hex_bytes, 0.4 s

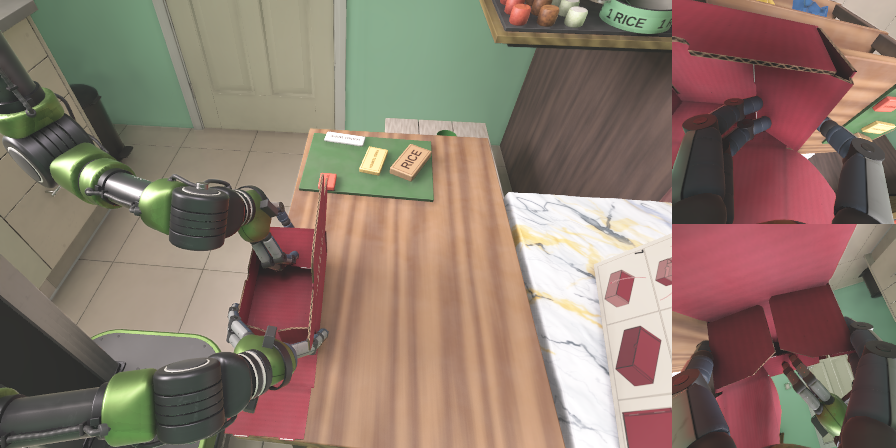R -109 616 316, -4 61 79, -97 -21 12, 126, tips 0 -84 139, 12 65 147, -12 70 146. L -94 581 459, 42 90 14, -1 -15 99, 46, tips 0 37 146, 12 -31 146, -12 -21 145. Base. Camera 663, -1 75 66, 100 1 0

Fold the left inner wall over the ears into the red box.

8008008008008008000D78008008008008008008008008008008008007EF7FA807C208007D77ED8008247FB80081F7FB800800800
